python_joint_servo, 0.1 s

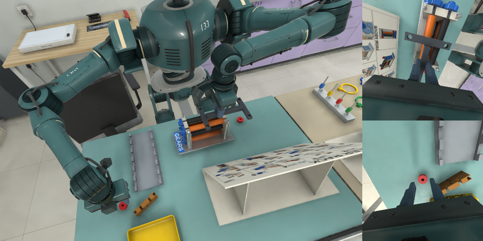R joints 82 63 -90 89 -94 83 -156, 483 -383 49, -1 -1 -100, -3 100 -1, 37. L joints 110 21 -97 115 -73 83 -3, 344 25 175, 1 1 -100, -100 8 0, 13. Torso joints 383. Base. Camera 690 -193 661, -59 14 -80, 32 95 -7
right.servo_j([1.425, 1.095, -1.564, 1.550, -1.638, 1.455, -2.715])
right.gripper.move(0.037)
left.servo_j([1.914, 0.366, -1.694, 1.999, -1.282, 1.456, -0.057])
left.gripper.move(0.013)
torso.move(0.383)
base.move(0.000, 0.000, 0.000)

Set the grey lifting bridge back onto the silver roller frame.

left.servo_j([1.920, 0.199, -1.675, 1.928, -1.265, 1.432, 0.037])
left.gripper.move(0.009)
